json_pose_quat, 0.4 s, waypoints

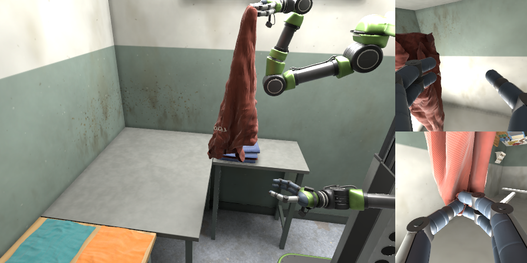R 574 -103 1754, 64 76 -15, -77 62 -13, 0, tips 0 -4 144, 12 5 147, -12 7 146. L 435 180 1135, 95 -32 -1, 31 93 20, 69, tips 0 44 145, 12 -43 147, -12 -43 146. Base. Camera 638 955 1760, 12 -88 -46, -99 -14 2
{"right": {"position": [0.574, -0.103, 1.754], "rotation": [0.608, -0.364, 0.666, 0.235], "gripper": 0.000, "thumb": [0.000, -0.004, 0.144], "index": [0.012, 0.005, 0.147], "middle": [-0.012, 0.007, 0.146]}, "left": {"position": [0.435, 0.180, 1.135], "rotation": [0.701, 0.182, 0.688, -0.043], "gripper": 0.069, "thumb": [0.000, 0.044, 0.145], "index": [0.012, -0.043, 0.147], "middle": [-0.012, -0.043, 0.146]}, "base": [0.000, 0.000, 0.000]}

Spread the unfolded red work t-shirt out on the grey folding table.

{"right": {"position": [0.565, -0.095, 1.760], "rotation": [0.605, -0.379, 0.650, 0.260], "thumb": [0.000, 0.024, 0.125], "index": [0.012, -0.020, 0.132], "middle": [-0.012, -0.017, 0.133]}, "left": {"position": [0.399, 0.149, 1.106], "rotation": [0.691, 0.200, 0.679, -0.147], "index": [0.012, -0.043, 0.146]}}
